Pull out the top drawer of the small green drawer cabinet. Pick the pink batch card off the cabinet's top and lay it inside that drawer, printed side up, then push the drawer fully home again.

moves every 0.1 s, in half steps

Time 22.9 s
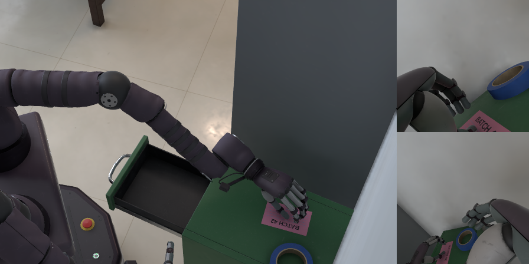C556 R492851401543538582588503453114t515476637i521609641m504609641r487610636l472611618e399759387 L557904452551574456443567548027t514479640i521436640m504436640r487435636l472433621e440829508

L428504529
L424504531
L422504531t501507501
L422504531t501508501
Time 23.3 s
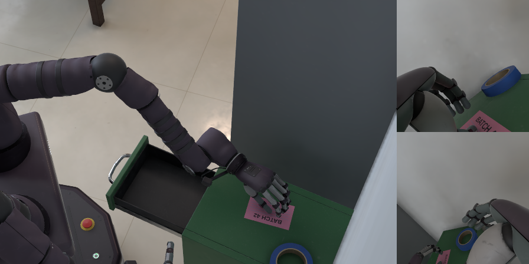C556 R492851401543538582588503453114t515476637i521609641m504609641r487610636l472611618e399759387 L544904458551574456444567548027t515479640i521436640m504436640r487435636l472433621e438817513

L424504533
L424504533
L424504533
L422504531t500509501
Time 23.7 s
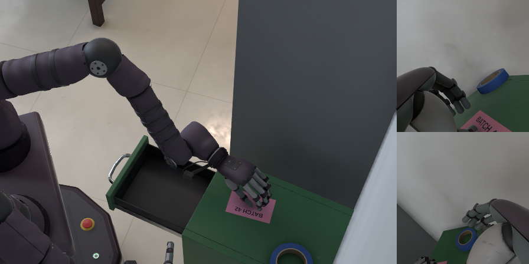C556 R492851401543538582588503453114t515476637i521609641m504609641r487610636l472611618e399759387 L531903463551574456444567548028t515479640i521436640m504436640r487435636l472433621e435808517

L424504531
L424504531
L424506531
L424504531
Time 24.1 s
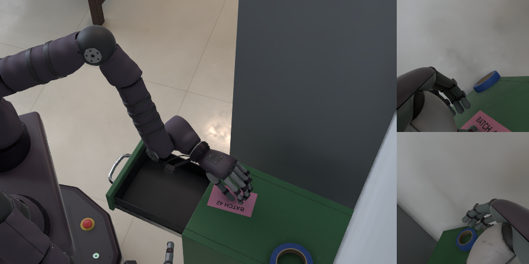C556 R492851401543538582588503453114t515476637i521609641m504609641r487610636l472611618e399759387 L518903468551574456444567548028t515479640i521436640m504436640r487435636l472433621e432802521

L430504529
L442504526
L461504519t500509500
hold
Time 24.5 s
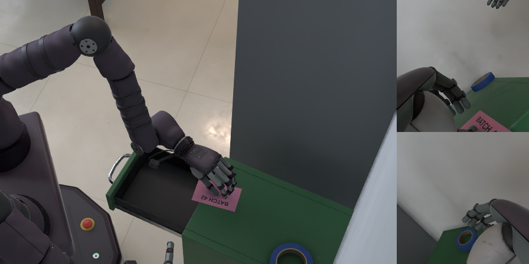C556 R492851401543538582588503453114t515476637i521609641m504609641r487610636l472611618e399759387 L509903471551574456444567548028t515479640i521436640m504436640r487435636l472433621e429798525

L490504505
Lt500510501
hold
hold
L494490504500500498500
